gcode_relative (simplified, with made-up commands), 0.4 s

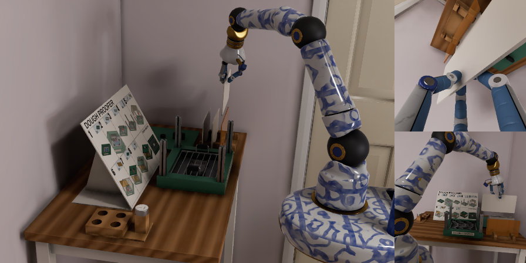R 408 -479 289, 11 -35 -93, 99 -5 14, 8, tips 0 -5 146, 13 8 148, -13 9 148. Base. Camera 399 1289 767, 6 -93 -36, -100 -8 4

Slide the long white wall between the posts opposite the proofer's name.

G91 G1 X58.8 Y71.5 Z4.6 A0.0 B0.0 C0.0 S0.0
